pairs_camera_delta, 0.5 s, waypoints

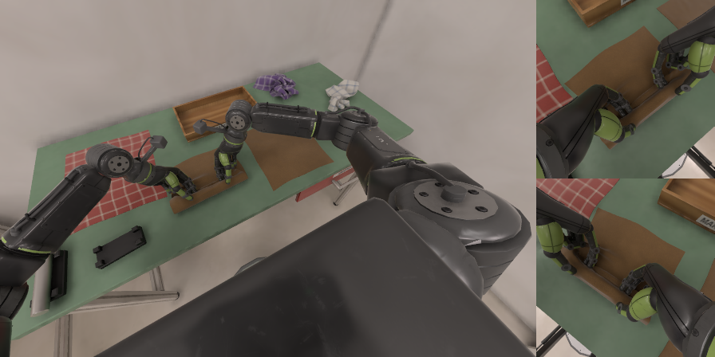R -144 1 599, 1 96 29, -58 -23 78, 22, tips 15 28 124, 24 65 125, 6 66 125, -10 40 66, -21 39 60. L -248 49 570, 53 72 44, 18 41 -89, 21, tips 16 -28 125, 24 -64 125, 6 -65 125, -9 -40 65, -21 -40 58. Base. Head -28 58. Camera 1389, 0 -53 -85

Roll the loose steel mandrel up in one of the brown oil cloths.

R: position x=+0 y=-2 z=+1 rotation rx=-3.6 ry=+1.7 rz=-1.0 thumb thumb_x=+0 thumb_y=+1 thumb_z=+0 index index_x=+0 index_y=+0 index_z=+1 middle middle_x=+0 middle_y=+0 middle_z=+0 ring ring_x=+0 ring_y=+0 ring_z=+0 little little_x=-1 little_y=+0 little_z=+0 | L: position x=+0 y=-2 z=+1 rotation rx=-3.4 ry=+1.6 rz=-1.1 grip=-3 thumb thumb_x=-1 thumb_y=-4 thumb_z=-1 index index_x=-1 index_y=+2 index_z=-1 middle middle_x=+0 middle_y=+1 middle_z=-1 ring ring_x=+0 ring_y=+0 ring_z=+0 little little_x=+0 little_y=+0 little_z=-1 | base forward=+0 left=+0 turn_left=+0.0
